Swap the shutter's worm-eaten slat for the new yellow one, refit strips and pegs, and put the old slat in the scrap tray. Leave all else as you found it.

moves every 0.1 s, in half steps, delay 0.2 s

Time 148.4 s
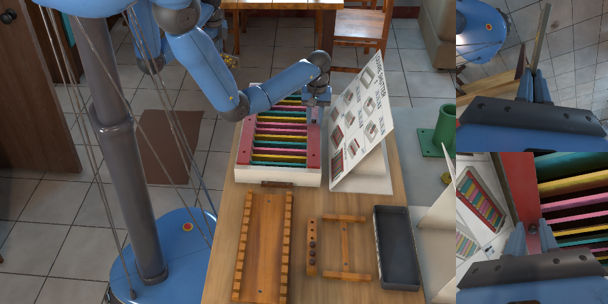C541 R556758582500600500401500514028e488707540 L474743675505600504560494580007e418713621

R494468453
R488480415
R486490395
R486496391
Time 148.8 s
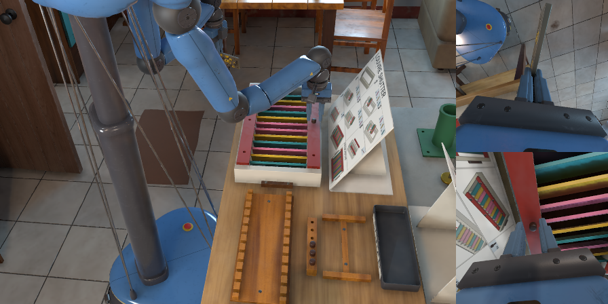C541 R555752575500600500401500514028e484709536 L474743675505600504560494580007e418713621

R486500391
R485502393
R485502393498500499500
R486500391
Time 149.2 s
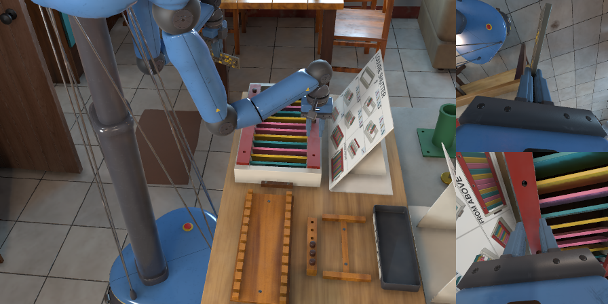C541 R551751551500600501401500514028e476712527 L474743675505600504560494580007e418713621

R487500389
R485500388
R484500390
R486502391
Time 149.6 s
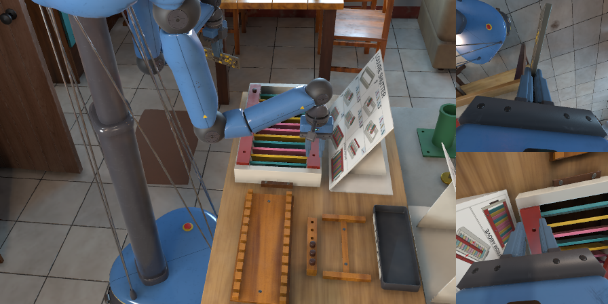C541 R548752527501600501401500514028e470713523 L474743675505600504560494580007e418713621

R486502391
R486502391
R486506391
R487512389
